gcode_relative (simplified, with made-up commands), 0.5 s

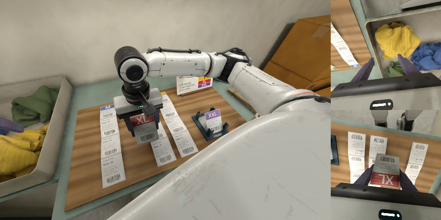R 381 -115 111, 1 1 -100, 23 97 1, 78. L 570 274 180, 33 -8 -94, 23 97 0, 88. Camera 135 -43 503, 55 -36 -76, -55 -83 0

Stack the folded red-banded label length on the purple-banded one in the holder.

T1 G91 G1 X-45.3 Y-111.8 Z9.0 A0.0 B0.0 C0.0 S75.0
